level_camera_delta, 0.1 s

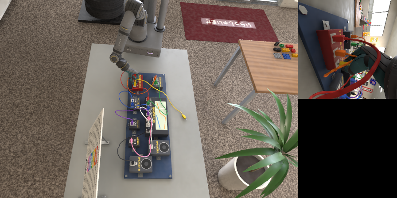R 24 1111 793, 15 77 -62, 98 -4 19, 2, tips 12 30 104, 14 50 105, 5 38 52. Base. Camera 1184, 9 85 52, 99 -11 0

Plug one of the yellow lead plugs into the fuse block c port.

R500501499500500500498t505530485i506469483m500500500
